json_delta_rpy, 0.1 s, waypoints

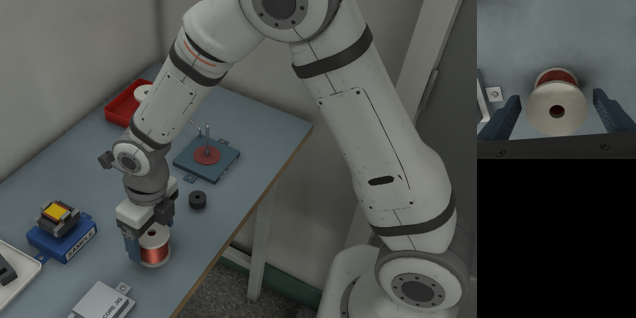R 489 -30 49, 0 0 -100, -20 -98 0, 85. Base. Camera 188 480 821, 20 -69 -70, -94 -33 5

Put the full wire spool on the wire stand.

{"arm": {"position": {"x": -0.1, "y": -0.1, "z": 1.1}, "grip": 0.49}, "base": {"forward": -0.2, "left": 0.0, "turn_left": 0.0}}
